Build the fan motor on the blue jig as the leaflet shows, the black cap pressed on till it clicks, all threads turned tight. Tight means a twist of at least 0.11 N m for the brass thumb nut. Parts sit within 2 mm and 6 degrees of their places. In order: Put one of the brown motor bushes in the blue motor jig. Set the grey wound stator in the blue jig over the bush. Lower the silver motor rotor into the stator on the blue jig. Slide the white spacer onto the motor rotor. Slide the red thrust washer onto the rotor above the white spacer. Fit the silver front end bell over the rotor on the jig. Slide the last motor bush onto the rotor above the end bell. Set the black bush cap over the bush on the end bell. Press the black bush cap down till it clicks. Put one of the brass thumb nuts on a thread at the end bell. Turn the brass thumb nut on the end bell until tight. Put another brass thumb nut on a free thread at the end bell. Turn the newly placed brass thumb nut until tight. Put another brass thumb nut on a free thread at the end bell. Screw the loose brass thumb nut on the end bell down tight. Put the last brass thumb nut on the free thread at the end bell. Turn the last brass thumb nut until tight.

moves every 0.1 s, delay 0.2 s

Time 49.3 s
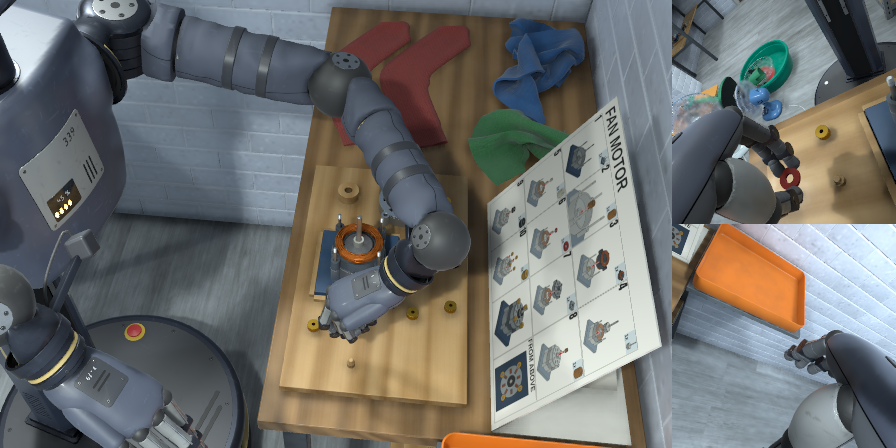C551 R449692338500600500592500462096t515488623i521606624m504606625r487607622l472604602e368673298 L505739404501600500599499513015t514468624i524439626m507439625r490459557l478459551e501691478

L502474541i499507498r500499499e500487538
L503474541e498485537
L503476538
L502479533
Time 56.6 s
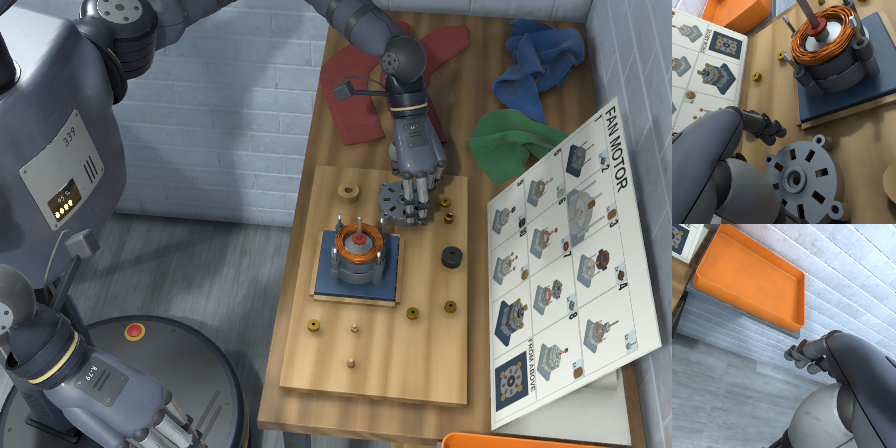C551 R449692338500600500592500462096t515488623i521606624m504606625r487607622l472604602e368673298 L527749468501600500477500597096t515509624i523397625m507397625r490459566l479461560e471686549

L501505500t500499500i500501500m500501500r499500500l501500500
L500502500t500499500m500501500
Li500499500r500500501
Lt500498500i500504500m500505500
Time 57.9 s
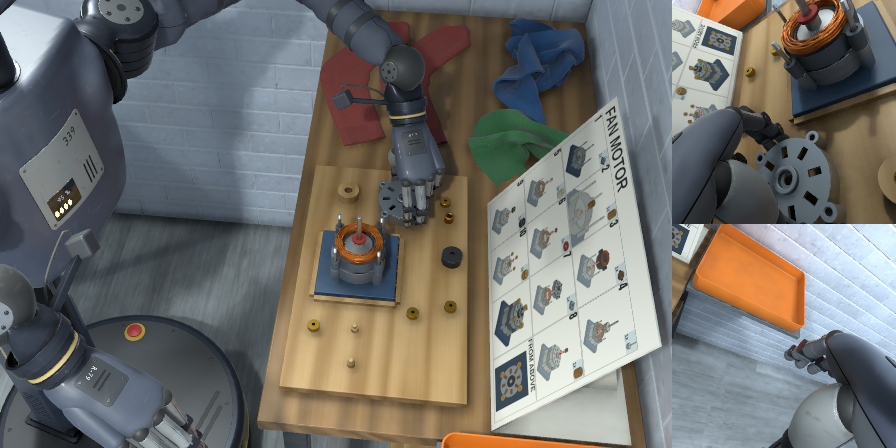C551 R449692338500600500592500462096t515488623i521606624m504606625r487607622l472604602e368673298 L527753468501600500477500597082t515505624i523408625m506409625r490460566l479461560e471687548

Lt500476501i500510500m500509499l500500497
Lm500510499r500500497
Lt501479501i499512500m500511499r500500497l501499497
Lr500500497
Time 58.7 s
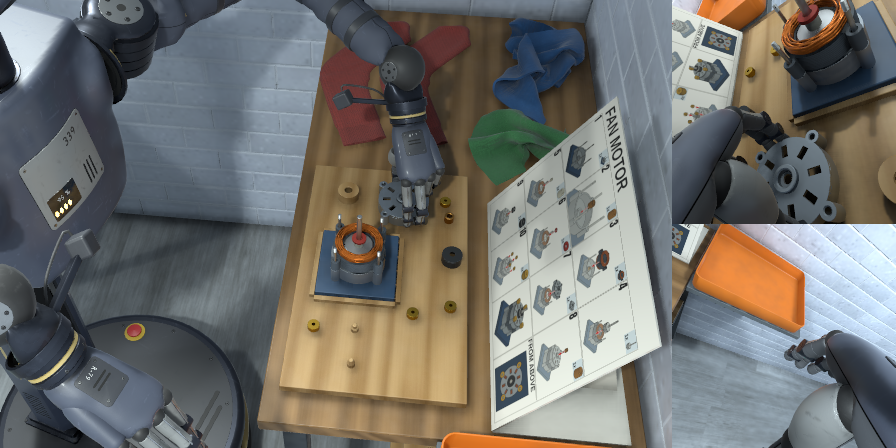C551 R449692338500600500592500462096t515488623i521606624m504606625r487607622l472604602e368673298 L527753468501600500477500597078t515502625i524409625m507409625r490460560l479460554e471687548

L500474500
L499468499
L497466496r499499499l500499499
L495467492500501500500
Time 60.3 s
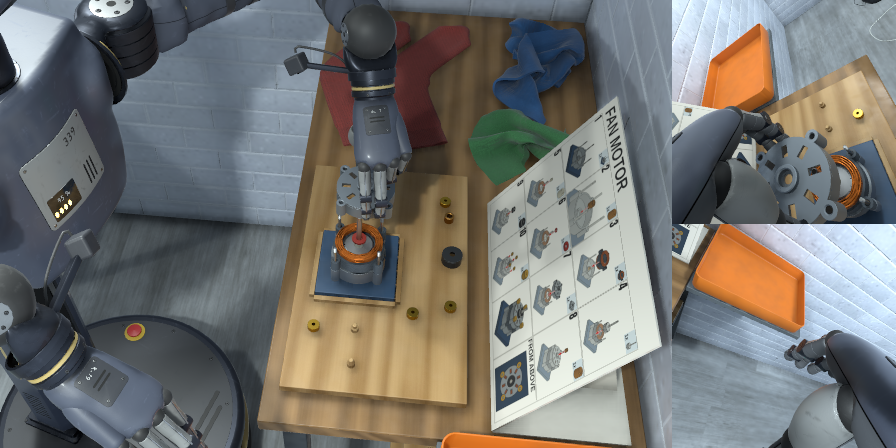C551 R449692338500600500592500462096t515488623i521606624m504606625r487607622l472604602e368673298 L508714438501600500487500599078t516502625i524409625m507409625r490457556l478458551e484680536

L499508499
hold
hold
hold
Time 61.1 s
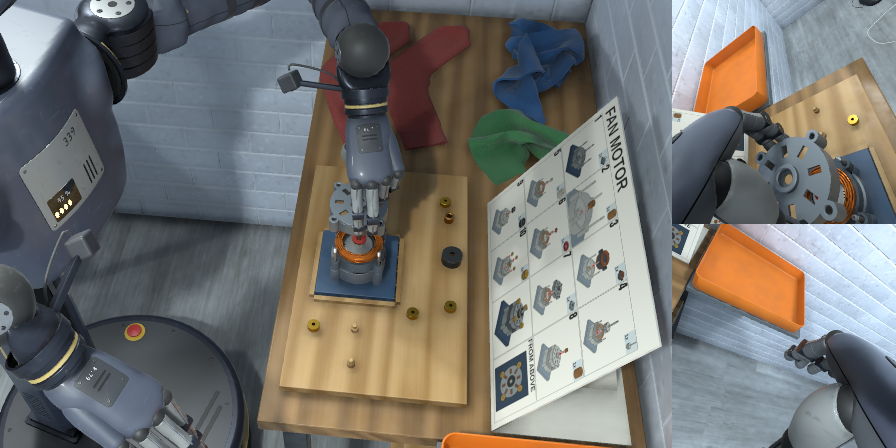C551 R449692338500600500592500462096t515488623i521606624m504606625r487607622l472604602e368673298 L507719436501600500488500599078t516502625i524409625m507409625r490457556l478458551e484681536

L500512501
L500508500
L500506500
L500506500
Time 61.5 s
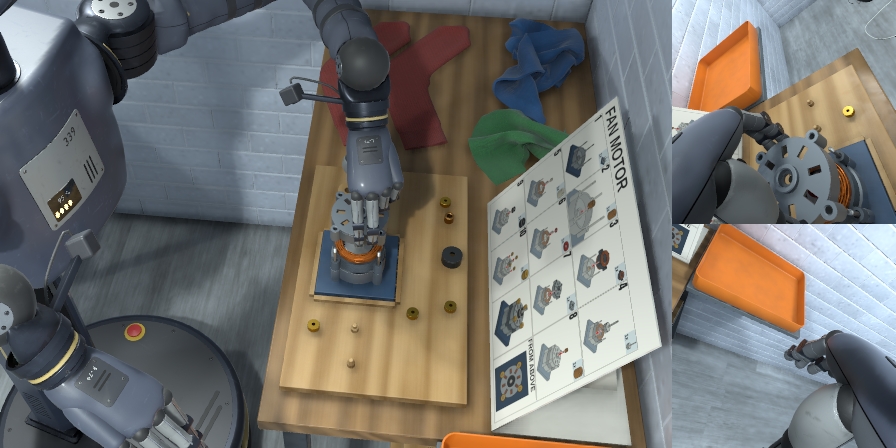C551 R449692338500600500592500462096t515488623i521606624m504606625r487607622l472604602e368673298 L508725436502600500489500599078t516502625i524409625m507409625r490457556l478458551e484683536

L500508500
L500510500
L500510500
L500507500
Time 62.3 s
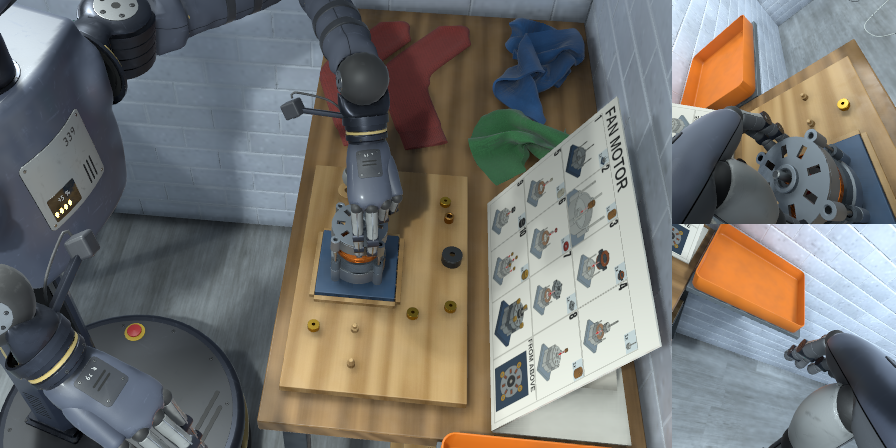C551 R449692338500600500592500462096t515488623i521606624m504606625r487607622l472604602e368673298 L508731436502600500489500599078t516502625i524409625m507409625r490457556l478458551e483686536

L501511501
L500509500
L500506500
hold
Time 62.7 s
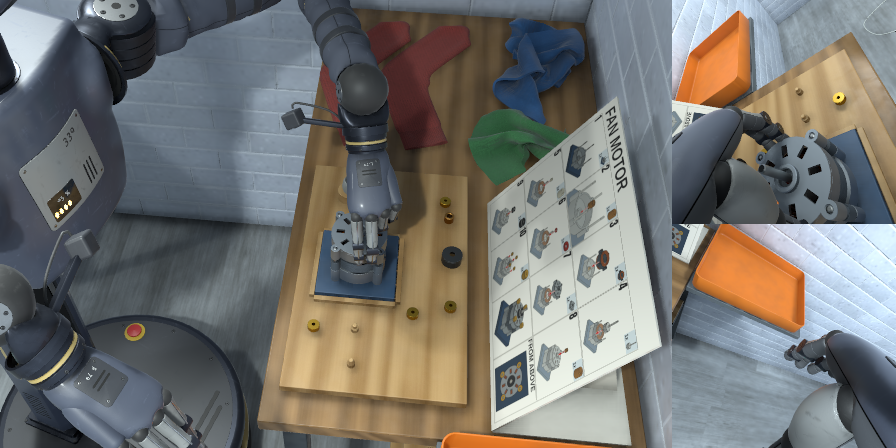C551 R449692338500600500592500462096t515488623i521606624m504606625r487607622l472604602e368673298 L508736436502600500489500599078t516502625i524409625m507409625r490457556l478458551e483686536

L500501501
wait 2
Lt498485501i499509501m500508500
Lt499495501i500503501m500503500
Lt500501500i500499500m500499500
Lt500502500i500498500m500498500
Lt500503500i500497500m500497500
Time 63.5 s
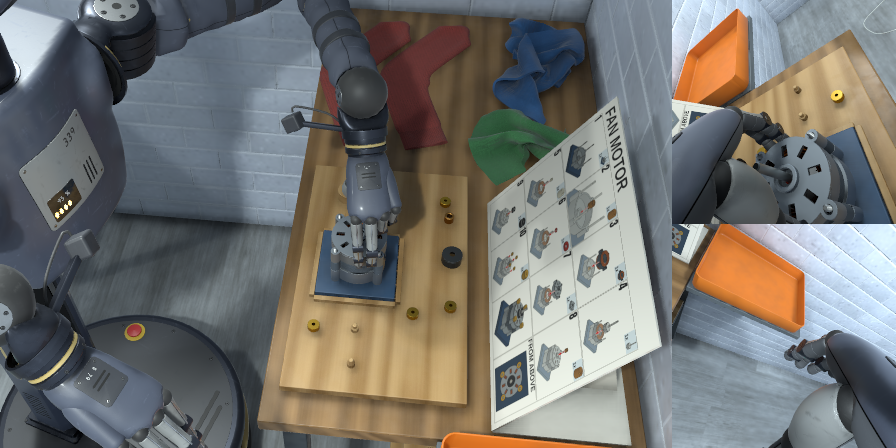C551 R449692338500600500592500462096t515488623i521606624m504606625r487607622l472604602e368673298 L508737436502600500489500599083t516504625i524406625m506407625r490457556l478458551e483687536

Lt500504500i500496500m500496500
L500500500t500504500i500493500m500493500r500500503l500502504
Lt499501500i500495500r500501504l500501503
L500499499r500502507l501502506
L500495499r500501504
L500490500r500500504l500500503
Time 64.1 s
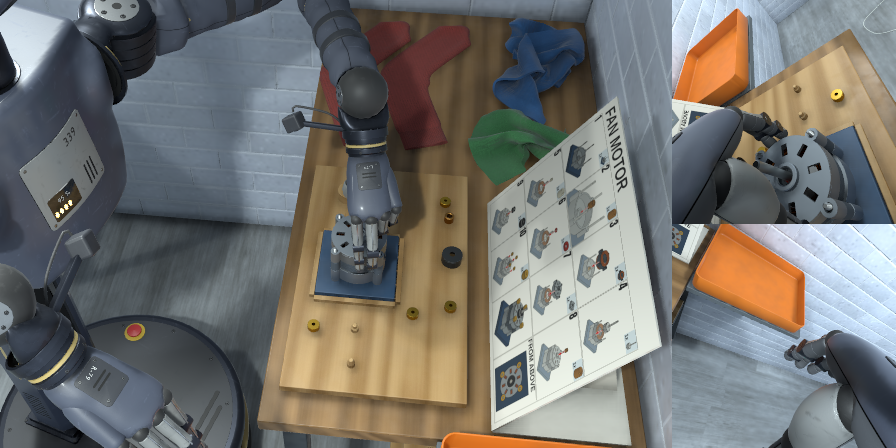C551 R449692338500600500592500462096t515488623i521606624m504606625r487607622l472604602e368673298 L508737436502600500489500599093t516508624i524399625m507400625r490458558l478460553e483687536

L501486501r500500502l500500502
L502484502500499500500t500497500i500504500m500504500r500501503l500500503
L505485504500497500500t500489500i500512500m500512500
L509489506500495500500i500512500
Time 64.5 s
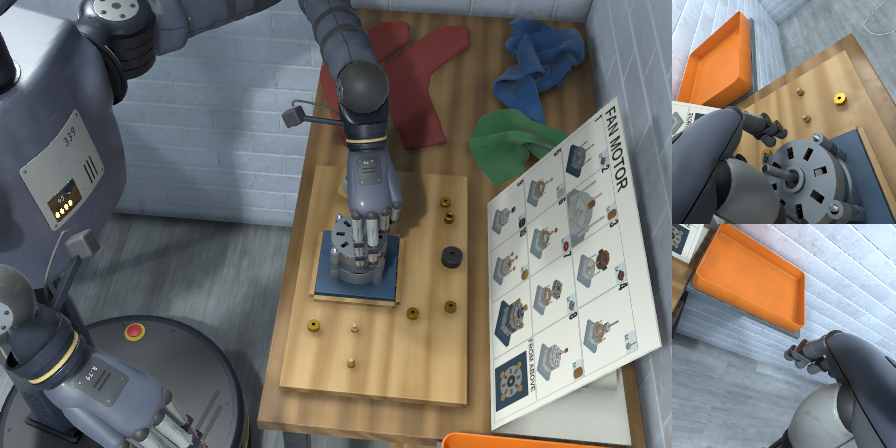C551 R449692338500600500592500462096t515488623i521606624m504606625r487607622l472604602e368673298 L508733436502600500489500599093t515507625i524399625m507400625r490459564l478460558e483685537

L512493508500494501500t500491500i500511500m500512500r500500501
L514498509500493501500t500490500i500511500m500512500
L517502511500492500500t500490500i500512500m500512500
L520506513500491500500t500491500i500511500m500512500
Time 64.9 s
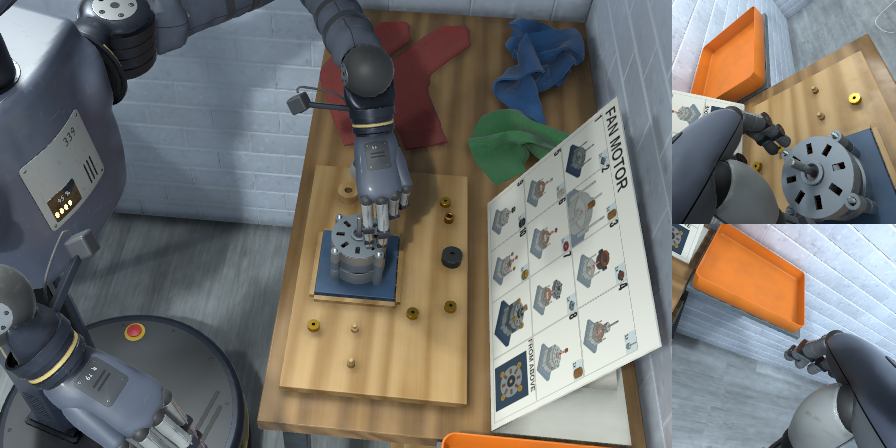C551 R449692338500600500592500462096t515488623i521606624m504606625r487607622l472604602e368673298 L512728439501600500481500598067t515495625i524413626m506413625r490460566l478461560e482684538

L522508515500489500500t500491500i500512500m500512500
L523510516500488500500t500491500i500505500m500505500
L524511516500488500500t500490500i500506500m500505500
L524511515500488500500t500498499m500503499l501500499
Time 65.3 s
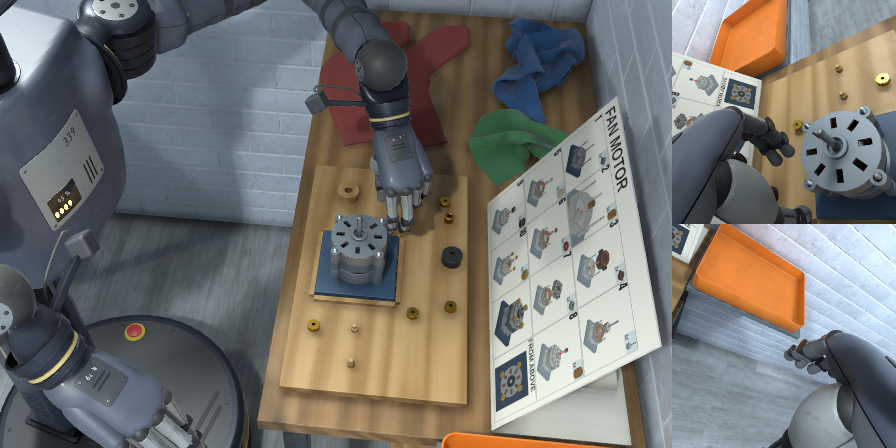C551 R449692338500600500592500462096t515488623i521606624m504606625r487607622l472604602e368673298 L521731445501600500467500594040t515484625i524428626m506429626r490460566l478461560e480685540

L524511515500488500500t500493498i499507499m500507498r500500498l501500498e499498501
L524511516500488500500t500497499i500502499m500501499r499500500l500500499
L524511516500488500500t501490498i499504499m500503499r500500498l500500499
L522512516500488500500t500501500i500498500m500498501r500500501l500500501
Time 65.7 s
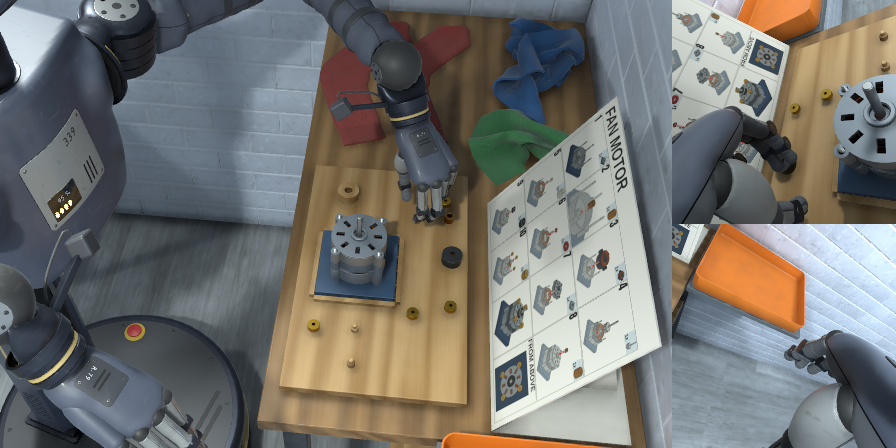C551 R449692338500600500592500462096t515488623i521606624m504606625r487607622l472604602e368673298 L532736452500600500450500587027t515476624i523434625m506434624r490460565l479461559e479685541

L521512514500489500500t500497500i500501500m500501500r500500499l501500500
L519512513500489500500t499504501i501497501m500497501r500500501l500500501
L515512510500491500500
L511511507500493499500
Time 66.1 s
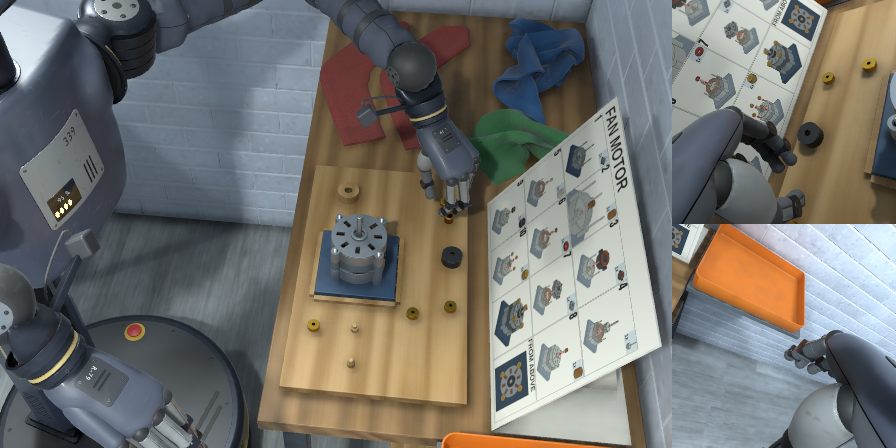C551 R449692338500600500592500462096t515488623i521606624m504606625r487607622l472604602e368673298 L541741458500600500437500578024t515473623i523434625m506434625r490460565l479461559e479686541

L506510504i500499500
L503507501500499500500
L501504500
L500501500
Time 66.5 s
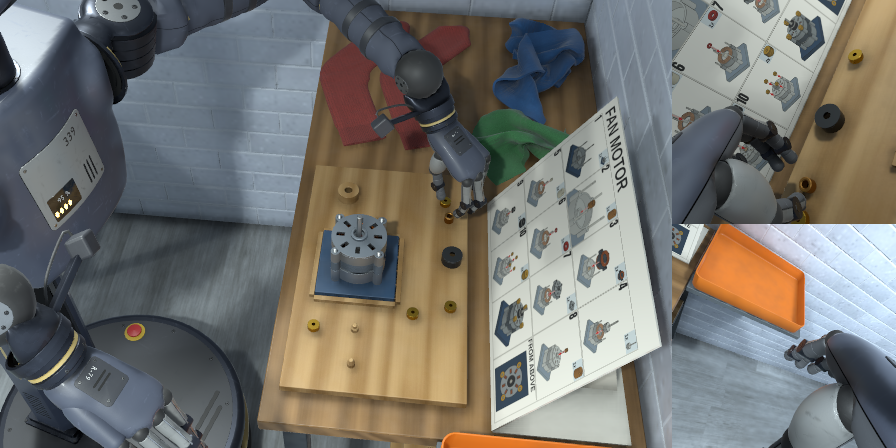C551 R449692338500600500592500462096t515488623i521606624m504606625r487607622l472604602e368673298 L546746461500600500430500571028t515475624i524432625m506432625r490460566l478461560e480687540

hold
hold
hold
L499505500
L499511500
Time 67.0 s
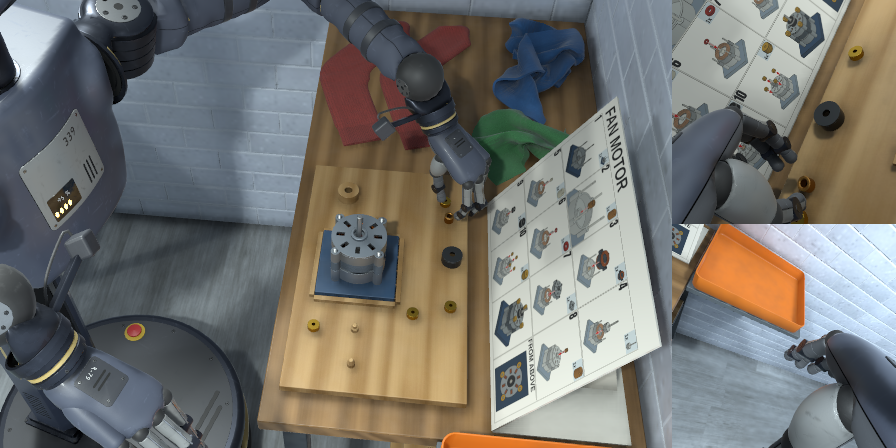C551 R449692338500600500592500462096t515488623i521606624m504606625r487607622l472604602e368673298 L546747461500600500429500571028t515475624i524432625m506432625r490460566l478461560e480688540

L499514500
L500513500t500497500i500502500m500503500
L500509500m500501500
L500506500t500498500m500502500
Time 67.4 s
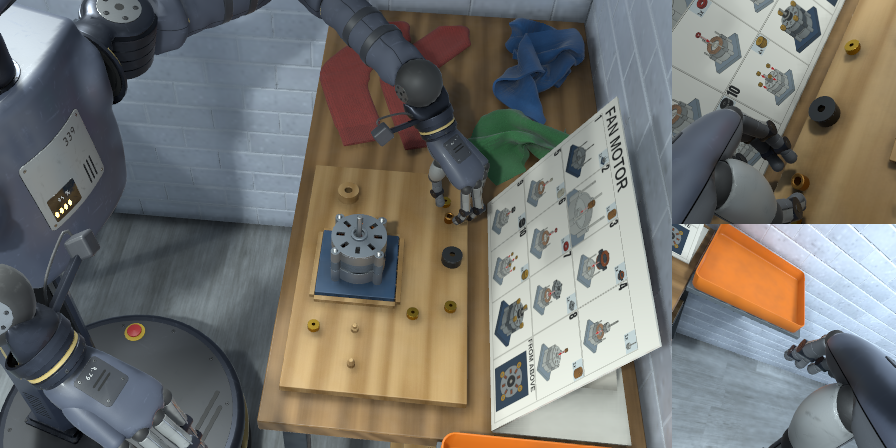C551 R449692338500600500592500462096t515488623i521606624m504606625r487607622l472604602e368673298 L546751461500600500429500571028t515475624i524432625m506432625r490460566l478461560e480689540

Lt500498500i500502500m500501500
L499501501t501494499i499504499m500504499r500499498l501500498
Lt500499500i500501500m500501500r500499500l501500500
L500500500t500496499i500503499m500502499r500500499l500500499
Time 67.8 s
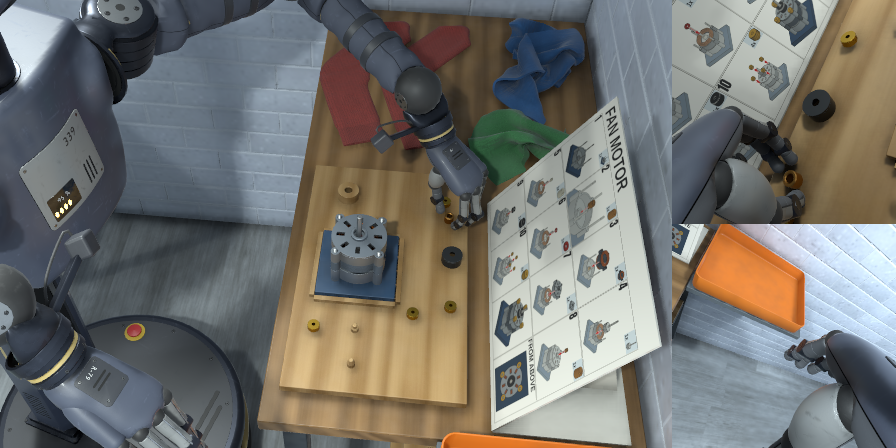C551 R449692338500600500592500462096t515488623i521606624m504606625r487607622l472604602e368673298 L546753461500600500430500571024t515472624i524434625m506434625r490460566l478461560e480690540

Lt499499501i500503501m500504501r500500501l500500501
hold
Lt500498501i500504501m500504501r500500501
Lt500496500i500506500m500505500
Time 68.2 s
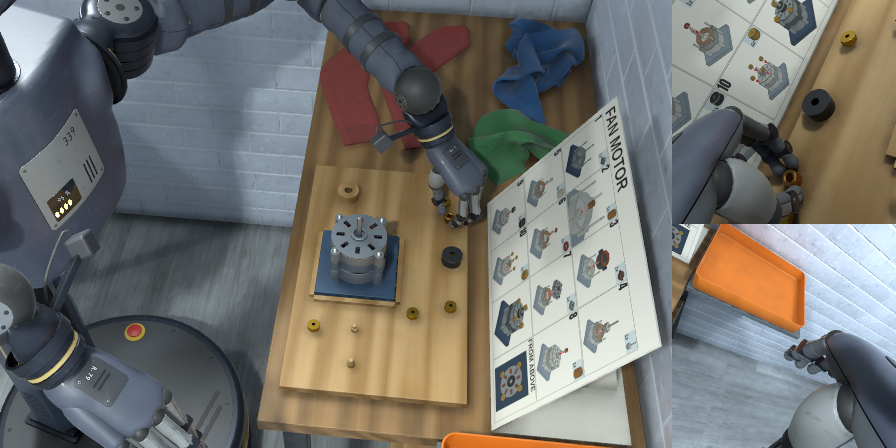C551 R449692338500600500592500462096t515488623i521606624m504606625r487607622l472604602e368673298 L546753461500600500429500571015t515468624i524438626m506438625r490460565l479461559e480690540

Lt500495500i500507500m500506500
Lt500500499i500502499m500506500
Lt501496499i500503499m500501499
Lt501490497i499504498m500502498r500500498l500500499
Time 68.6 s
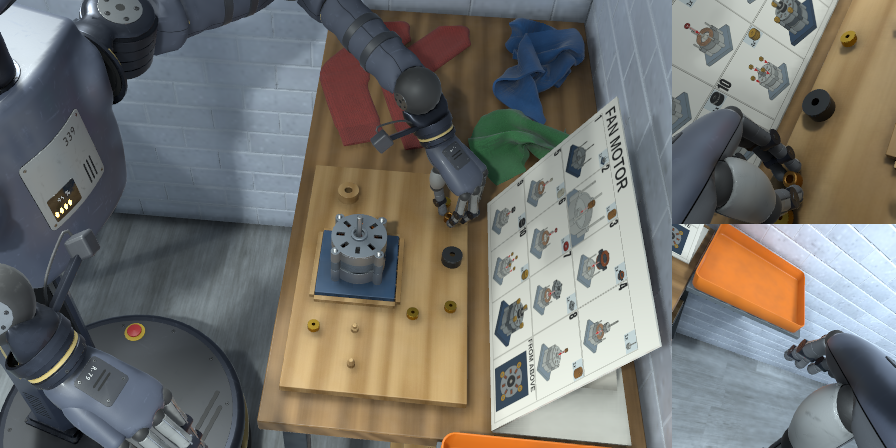C551 R449692338500600500592500462096t515488623i521606624m504606625r487607622l472604602e368673298 L546753461500600500429500571010t515468625i524443626m507443626r490460566l479461560e480690540

Lt501485496i499506498m499503497r500500497l500500497
Lt501487496m499505497l501500497
Li498507497m499506497r500500497
Lr500500497l501499498
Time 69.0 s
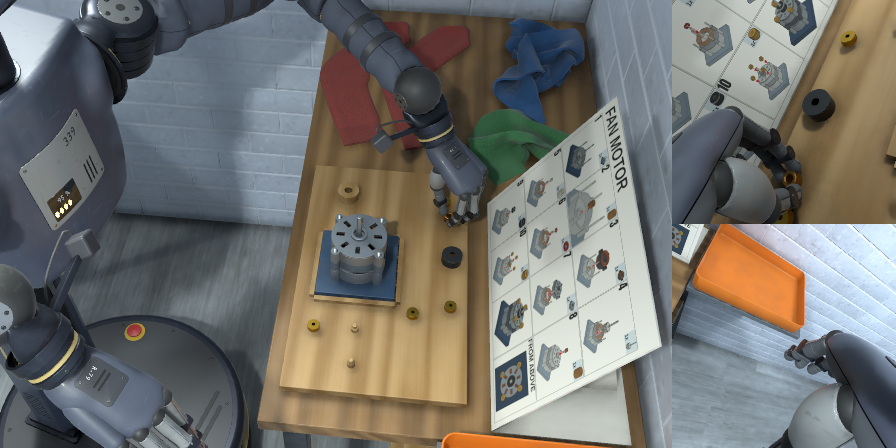C551 R449692338500600500592500462096t515488623i521606624m504606625r487607622l472604602e368673298 L546753461500600500429500571008t514465624i524443626m506443625r490460563l479461557e480690540

Ll500500498
Li499507498m500505498r500500497l500500498
Ll500500498
L499498500r500499497l500499498
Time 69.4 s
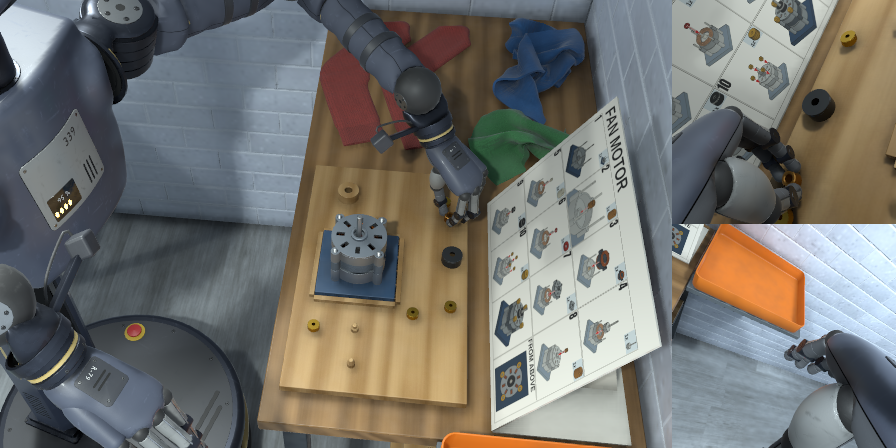C551 R449692338500600500592500462096t515488623i521606624m504606625r487607622l472604602e368673298 L546753461500600500429500571008t514465624i524443626m506443625r490460560l479460555e480690540

L497492498
L492484495t502489497l500499498
L484476490r499499498
L476472484
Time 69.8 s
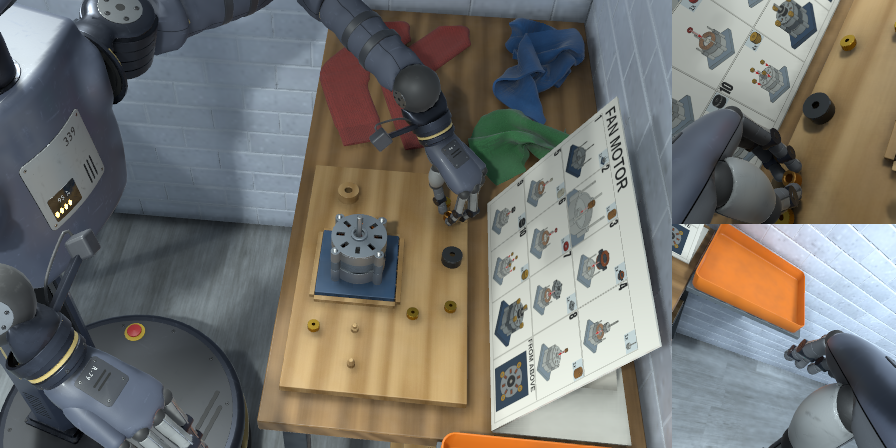C551 R449692338500600500592500462096t515488623i521606624m504606625r487607622l472604602e368673298 L545751460500600500429500571008t515465624i524443626m506443625r490459558l479459553e480689540

L470470480
L467471479r500498499l500499499
L466471478e503489498
L466471478
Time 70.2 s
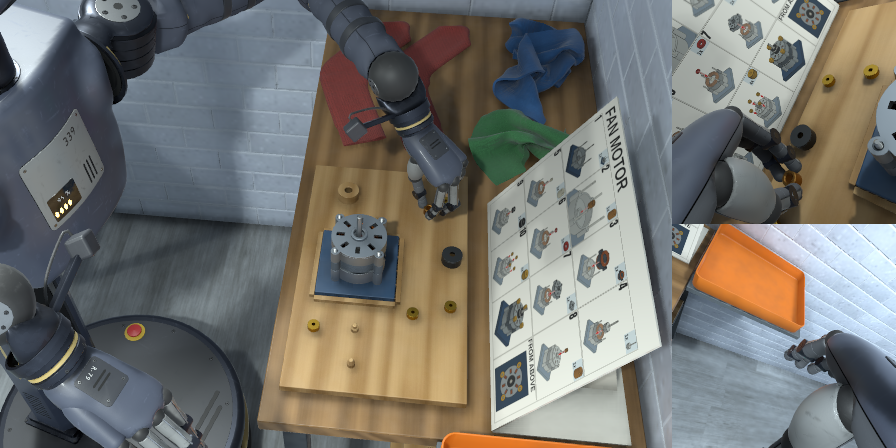C551 R449692338500600500592500462096t515488623i521606624m504606625r487607622l472604602e368673298 L532737452500600500429500571008t515465624i524443626m506443625r490458556l478459551e479686542

L466471478
L466472478
L469473480
L473477482
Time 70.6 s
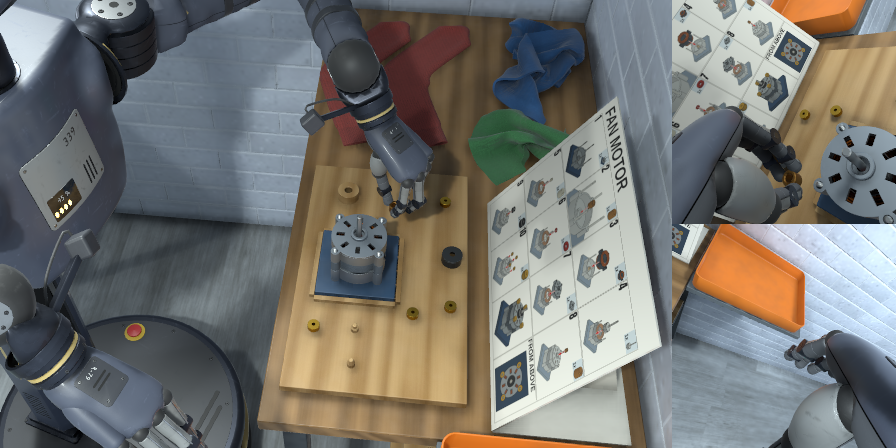C551 R449692338500600500592500462096t515488623i521606624m504606625r487607622l472604602e368673298 L519726444500600500429500571008t515465624i524443626m506443625r490457556l478458551e480683540

L480483486
L487488491
L493494496500500500500
Li498508497
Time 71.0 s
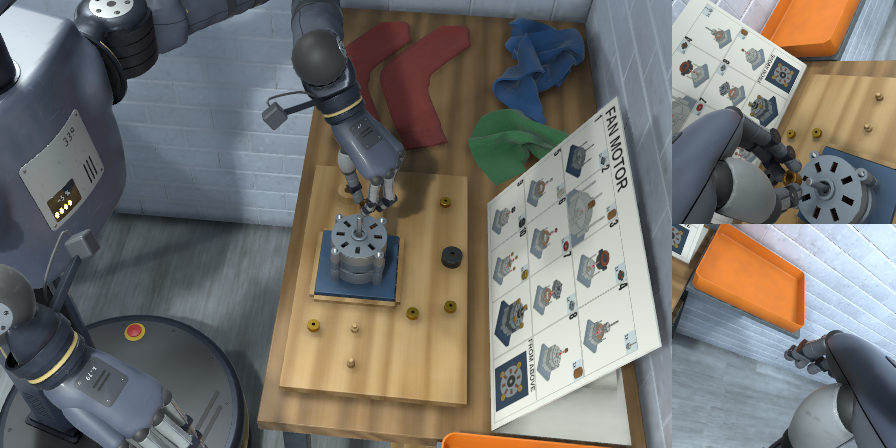C551 R449692338500600500592500462096t515488623i521606624m504606625r487607622l472604602e368673298 L507717437500600500429500571008t515465624i524443626m506443625r490457556l478458551e485680535

hold
hold
L500506500499500501500
L500511501498500501500
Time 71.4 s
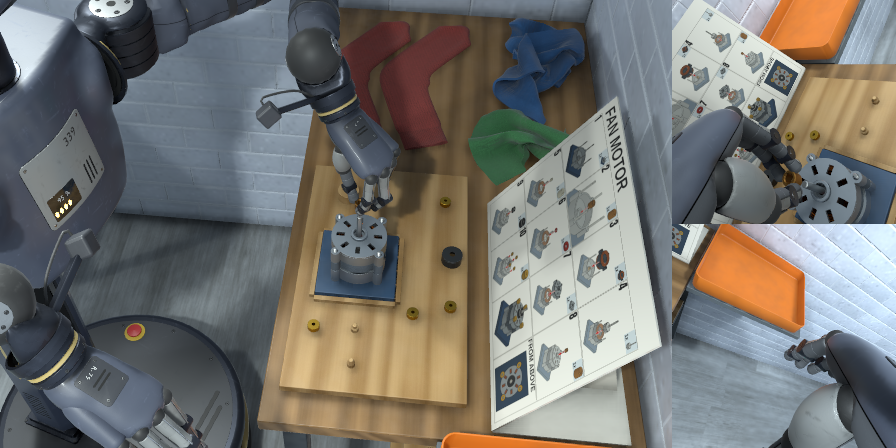C551 R449692338500600500592500462096t515488623i521606624m504606625r487607622l472604602e368673298 L507716436500600500429500571008t515466624i524444626m506443625r490457556l478458551e485679534

L500511501
L500509501
L500507500
L499507500
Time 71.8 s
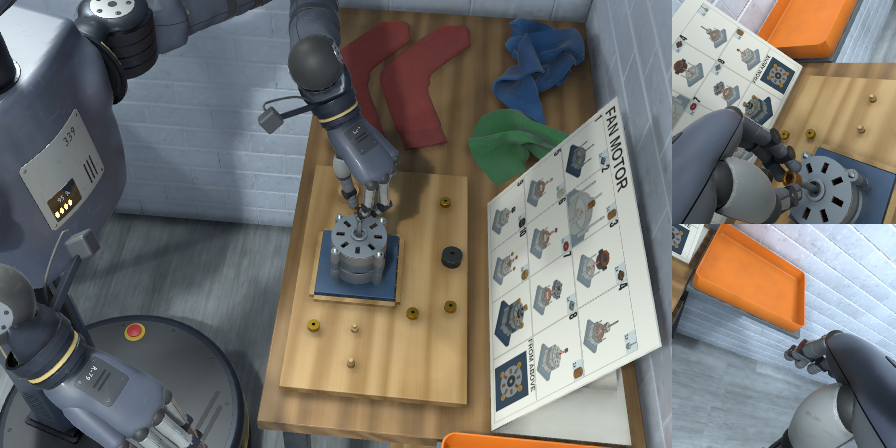C551 R449692338500600500592500462096t515488623i521606624m504606625r487607622l472604602e368673298 L507720437499600498429501571008t515466624i524444626m506443625r490457556l478458551e484681535

L499510500
L500513500
L500515501
L500516501
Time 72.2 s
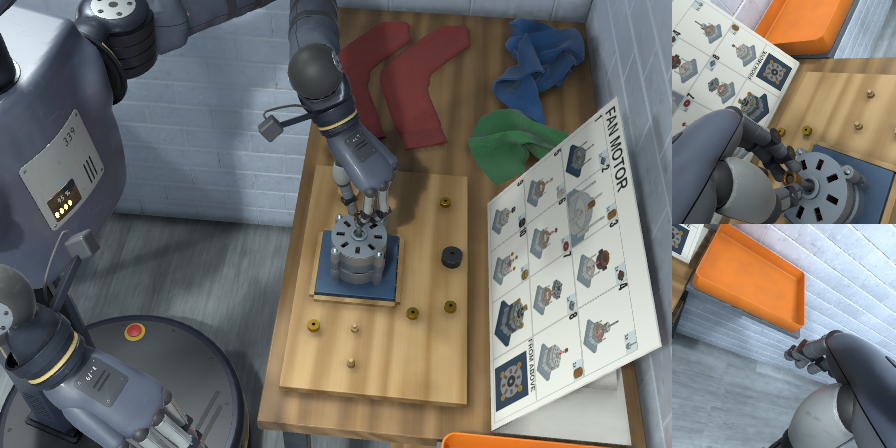C551 R449692338500600500592500462096t515488623i521606624m504606625r487607622l472604602e368673298 L507725437499600498429501571008t515466624i524444626m506443625r490457556l478458551e484683536

L500513500
L500510500
L500506500
L500503500
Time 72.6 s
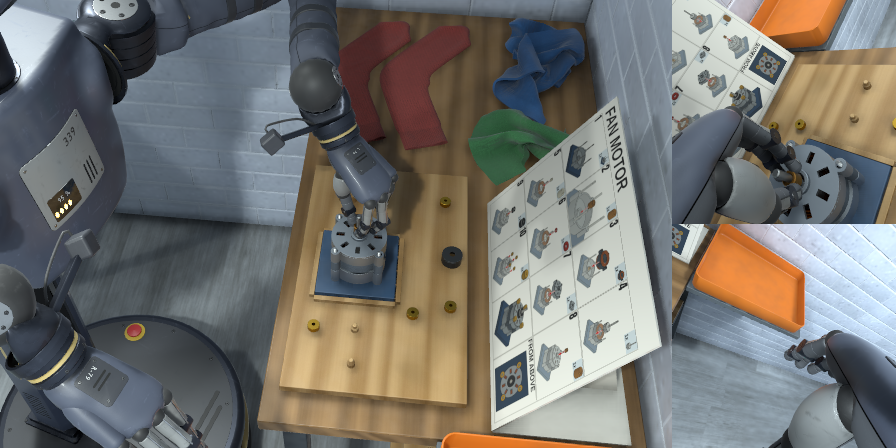C551 R449692338500600500592500462096t515488623i521606624m504606625r487607622l472604602e368673298 L507731437499600498429501571008t515466624i524444626m506443625r490457556l478458551e484685536

hold
hold
Lt502491497i498506498m500504498
Lt501497499i499502499m500501499
Lt500501500i500499500m500499500
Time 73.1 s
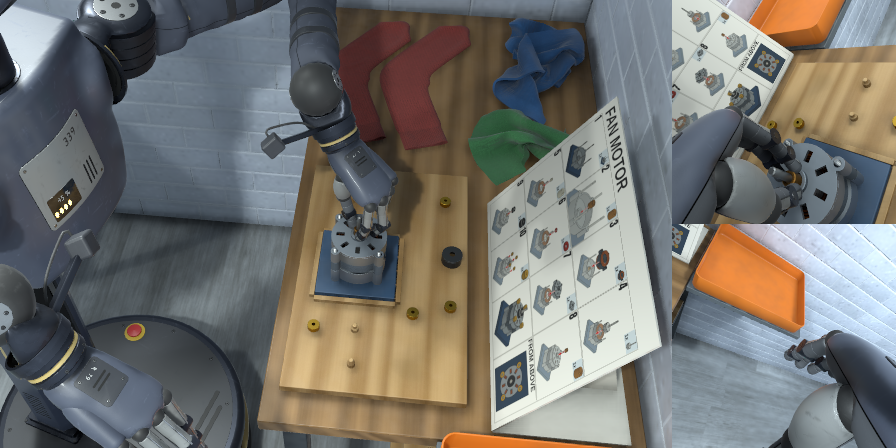C551 R449692338500600500592500462096t515488623i521606624m504606625r487607622l472604602e368673298 L507732437499600498429501571008t515466624i524443626m506443625r490457556l478458551e484686536

Lt500502500i500498500m500498500
Lt500503500i500497500m500497500
Lt500504500i500496500m500496500
Lt500503500
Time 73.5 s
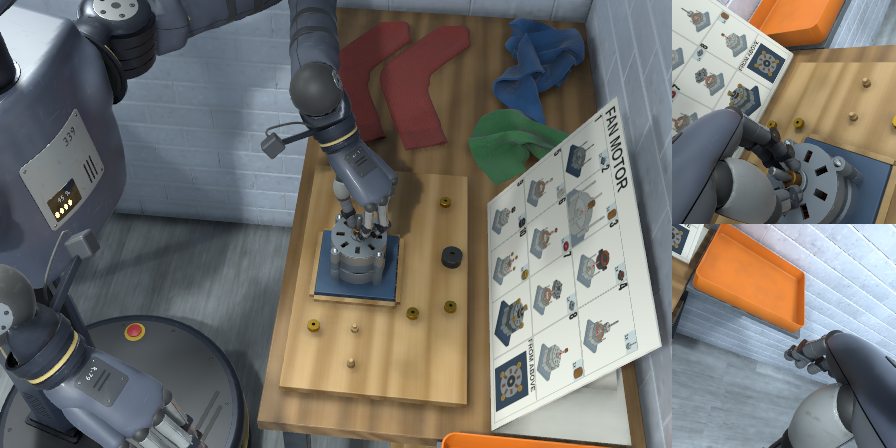C551 R449692338500600500592500462096t515488623i521606624m504606625r487607622l472604602e368673298 L507732437499600498429501571012t515468624i524441626m506441625r490457556l478458551e484686536

Lt500501500
L500498500i500498500m500499500r500501502l500501501
L500489500m500499500r500504504l501503503
L501479500t500503500i500496500m500496500r500501505l501503505
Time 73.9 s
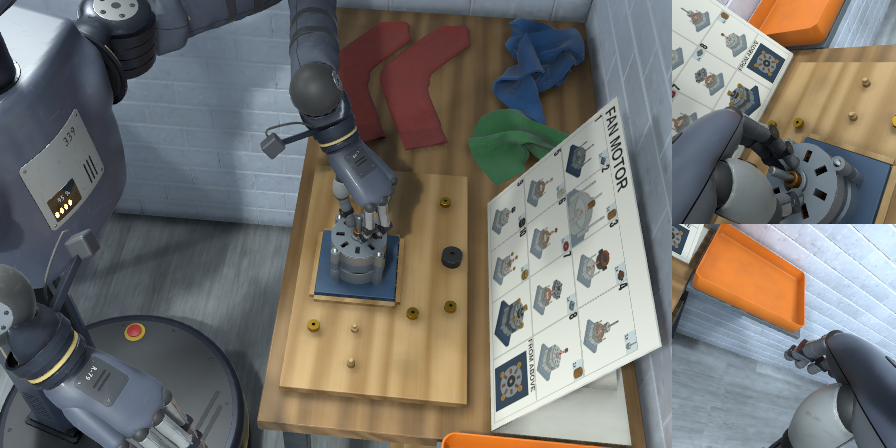C551 R449692338500600500592500462096t515488623i521606624m504606625r487607622l472604602e368673298 L507732437499600498429501571018t515470624i524437626m506437625r490457556l478458551e484686536

L504474501t500511500i500488500m500488500r500501503e501488500
L508475501t500512500i499488500m500487500r500499505l500500505e502486498
L518488502e501494499
L529503502
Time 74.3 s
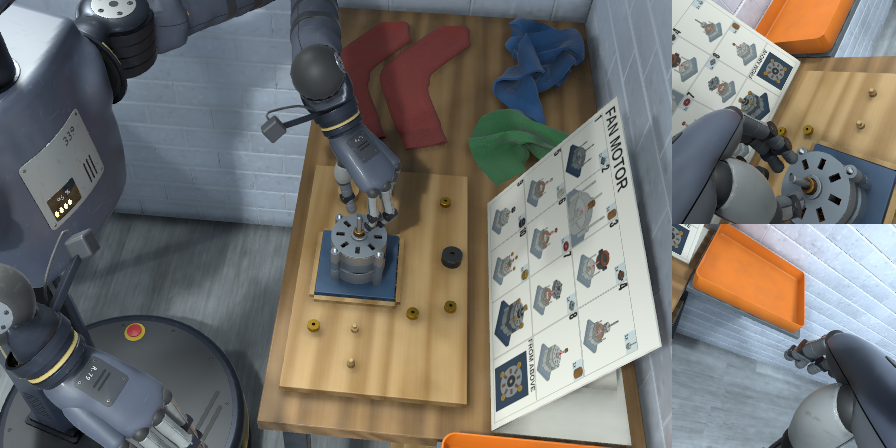C551 R449692338500600500592500462096t515488623i521606624m504606625r487607622l472604602e368673298 L508723437500600498429501571032t514476624i524430626m506430625r490459561l479461555e484683536

L538517503501500500500r500500502l501500502
L542527504501500499500
L544530504r500501501
L544530504r500501501
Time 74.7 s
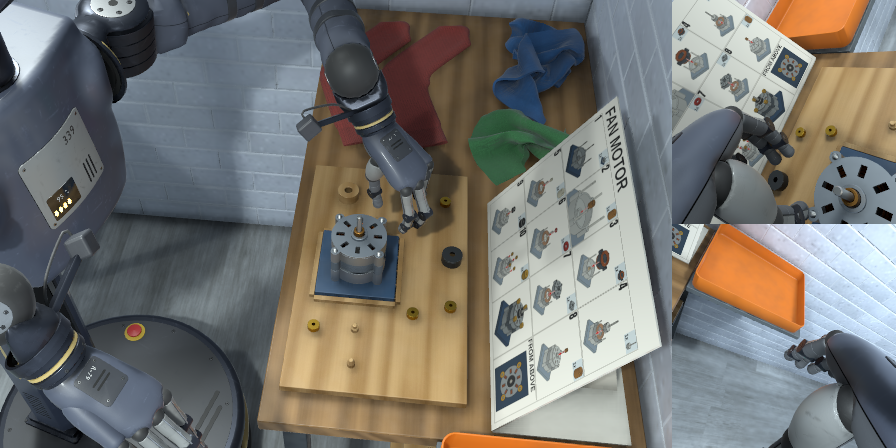C551 R449692338500600500592500462096t515488623i521606624m504606625r487607622l472604602e368673298 L524727438499600499429500571044t514483624i523424626m506423625r490459565l479461559e486684534

L541531504
L535530503501500499500
L524525502
L513519501e503504495
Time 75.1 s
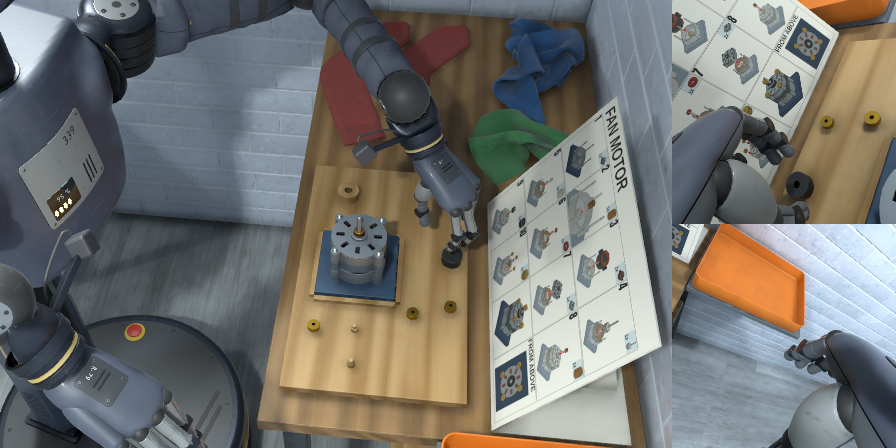C551 R449692338500600500592500462096t515488623i521606624m504606625r487607622l472604602e368673298 L542741440500600500430500571044t514483624i523424626m506423625r490460566l479461560e488689529

L504510501
L501502500
L500499500
hold
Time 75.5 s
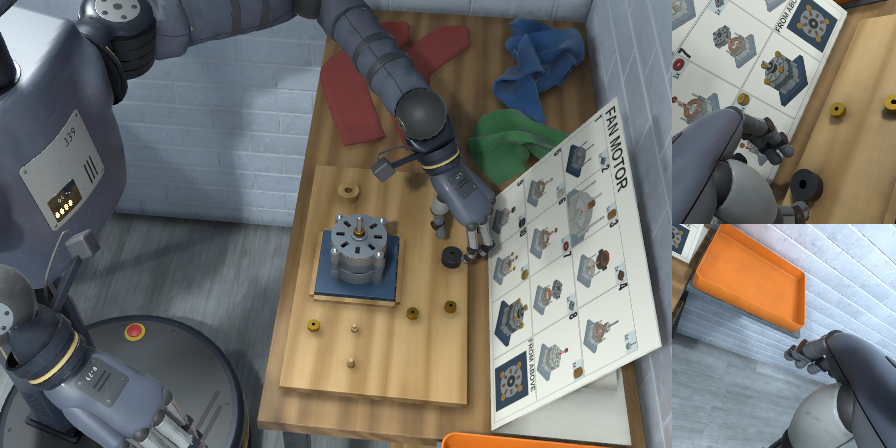C551 R449692338500600500592500462096t515488623i521606624m504606625r487607622l472604602e368673298 L545746440500600500429500571044t514483624i523424626m506423625r490460566l479461560e489690527

L500501500
L499506501
L499511501
L499514501
L500514501t501498500i500502500m500503500
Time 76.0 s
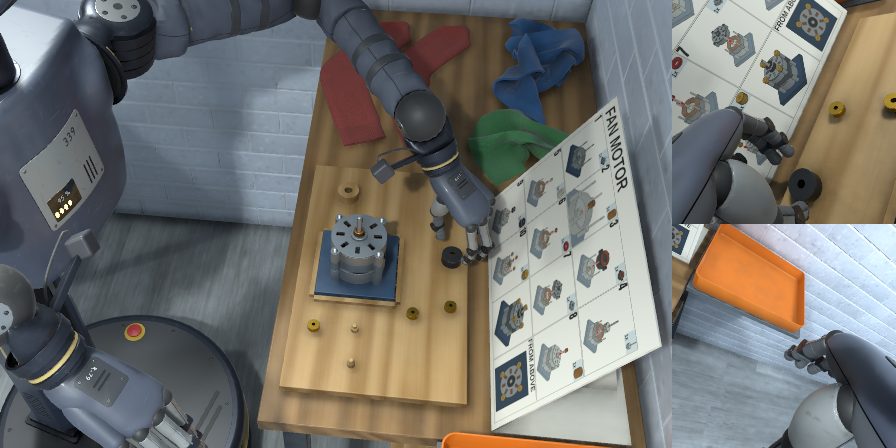C551 R449692338500600500592500462096t515488623i521606624m504606625r487607622l472604602e368673298 L545748440501600500429500571044t514483624i523424626m506423625r490460566l479461560e489691527

L500511500t501495499i500503499m500502499
L500508500t500498500i500502500m500502500
Lt500495500i500503500m500502500l500500499
Lt500502500i501500500m500499500l500501500
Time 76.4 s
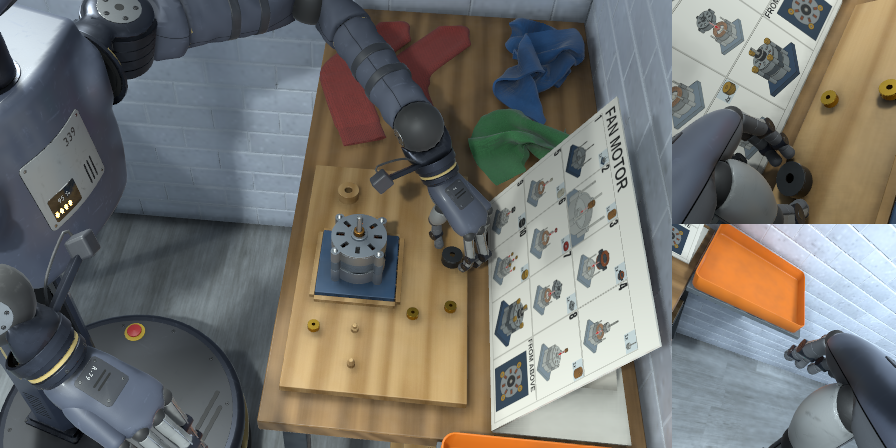C551 R449692338500600500592500462096t515488623i521606624m504606625r487607622l472604602e368673298 L545753440500600500429500571039t515479624i523427625m506425625r490460566l479461560e489693527

Lt500496500i500503500m500502500r500500499l500500499
Lt500498500i500504500m500503500r500500501l500500501
L500500500t500496500i500505500m500504500r500500501
Lt500497500i500506500m500504500r500500501
Lt500497500i500506500m500504500
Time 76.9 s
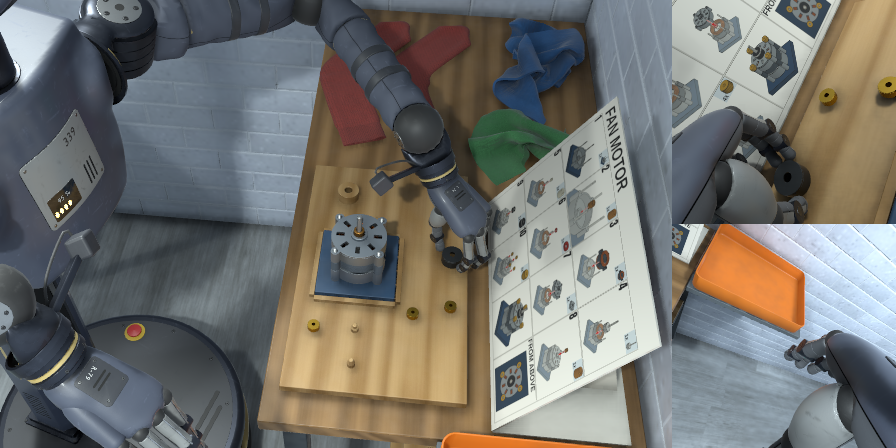C551 R449692338500600500592500462096t515488623i521606624m504606625r487607622l472604602e368673298 L545753440500600500429500571033t515477624i523430626m506428625r490460566l479461560e489693527

Lt500502500i500501499m500504500
Li500500499m500504500
Lm500504500
Lm500504500
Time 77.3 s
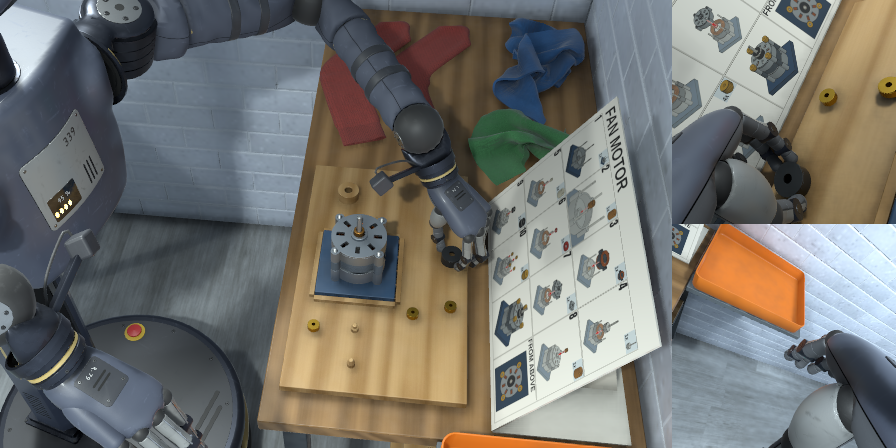C551 R449692338500600500592500462096t515488623i521606624m504606625r487607622l472604602e368673298 L545753440501600500429500571030t515477624i524433625m506433625r490460567l479461560e489693527

Lt500497500m501500500l500500499
Lt501491499i499503500m500502499r500500498l500500498
Lr500500497l501500497
Lt500492499i499504500m500504499r500500497
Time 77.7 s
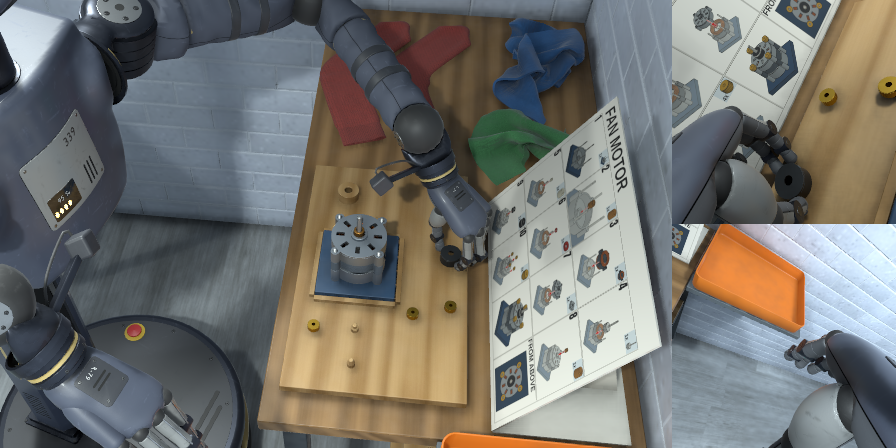C551 R449692338500600500592500462096t515488623i521606624m504606625r487607622l472604602e368673298 L545754440501600500429500571030t515478624i524433625m506435625r490460567l479461560e489693527

Lt500491498i500505499m500505498r500500497l501499497
Lt500490498m500506498r500500497
Lt500489497i500506498r500500497l501500498
Lr500500497l500500498
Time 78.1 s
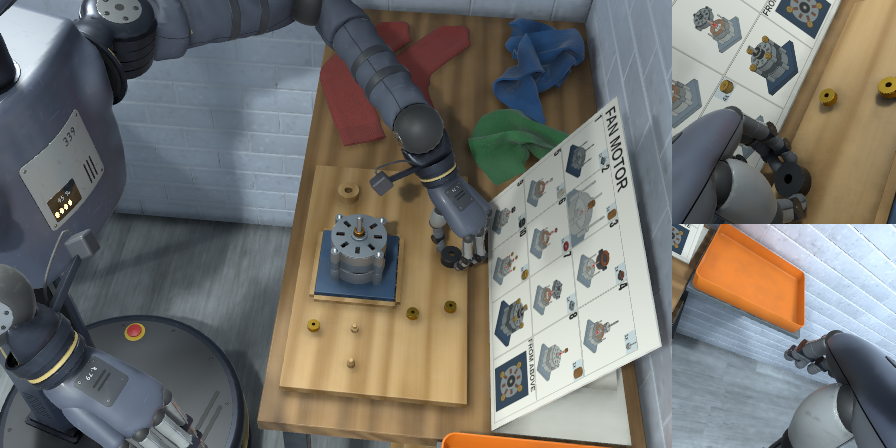C551 R449692338500600500592500462096t515488623i521606624m504606625r487607622l472604602e368673298 L545754440501600500429500571027t515476624i524434625m506435625r490460562l479460556e489693527

L499498500r500500497l500500498
L499491500t501489498i499505499l500500498
L499481500r500499497l500499498
L494472500
